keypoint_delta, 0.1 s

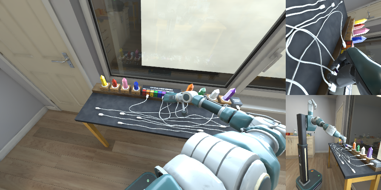R 188 637 500, 9 86 50, -99 0 17, 4, tips 15 32 124, 16 59 126, 7 43 74, -10 41 66, -21 39 59. Base. Head -35 48. Camera 693, 0 75 67, 100 0 0

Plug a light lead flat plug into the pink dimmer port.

R500500500496501501505501500t500502500i500498500m500500499r500500499l500500500
